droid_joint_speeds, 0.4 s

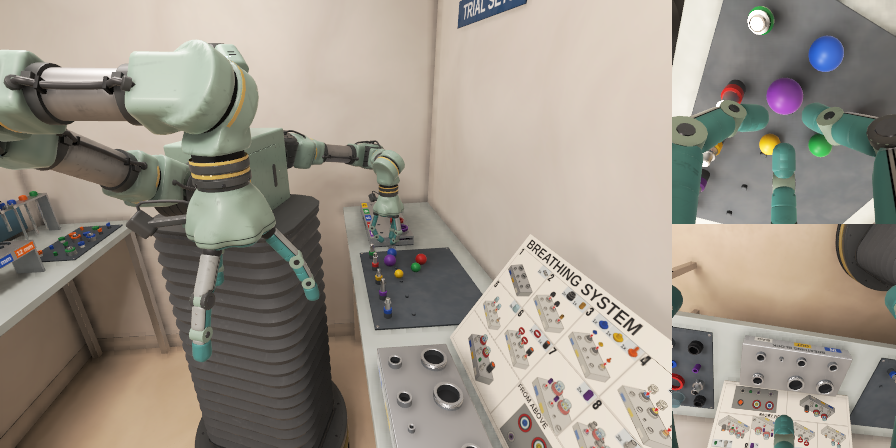R joints 5 121 3 110 -91 105 76, 330 -463 336, 0 0 -100, 0 100 0, 142, tips 0 -82 147, 71 41 147, -71 41 147. L joints 69 55 -73 129 -141 119 108, 378 246 96, 0 0 -100, 24 97 0, 28, tips 0 23 146, 18 -11 145, -18 -11 145. Torso joints 365. Base. Camera 558 -761 583, -31 87 -39, 95 31 -5

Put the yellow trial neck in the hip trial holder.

[0.01, 0.00, 0.00, 0.00, 0.00, 0.00, 0.00, 0.00, 0.000, 0.000, 0.000, 0.000, 0.000, 0.000, 0.000, 0.000, 0.000, 0.07, -0.62, -0.11, -0.02, -0.18, 0.23, 0.40, 0.77, 0.000, 0.005, 0.001, 0.006, -0.004, 0.005, -0.005, -0.002, 0.004, 0.000, 0.000, 0.000, 0.000]
